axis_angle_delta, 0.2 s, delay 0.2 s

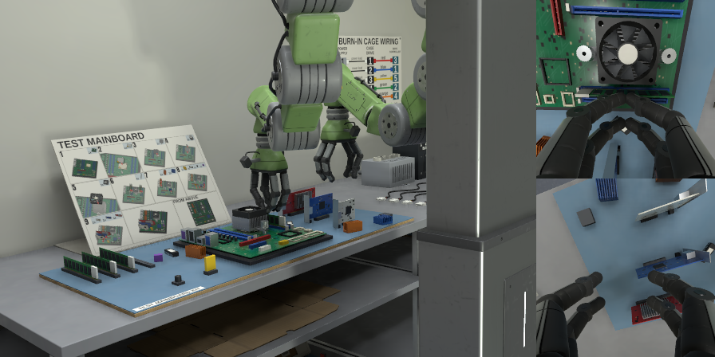R 490 -334 981, 0 0 -100, 26 97 0, 56, tips 19 -36 146, 18 36 147, -18 36 147, -18 -36 147. L 512 -96 932, 1 0 -100, 100 2 1, 0, tips 18 6 147, 18 -6 146, -18 -7 147, -18 7 147. Base. Camera -613 968 1258, 72 -68 -16, -69 -72 -4

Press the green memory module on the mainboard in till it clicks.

right position: 0.1 0.0 -0.1; rotation: -0.08 0.98 0.20 0.1; gripper: 5.6; thumb: 0.0 0.0 0.0; index: 0.0 0.0 0.0; middle: 0.0 0.0 0.0; ring: 0.0 0.0 0.0
left position: -0.2 0.3 -1.5; rotation: -0.35 0.93 -0.09 0.8; thumb: 0.0 -1.8 -1.0; index: 0.0 2.6 -1.5; middle: 0.0 2.8 -1.7; ring: 0.0 -2.7 -1.6
base: 0.0 0.0 0.0
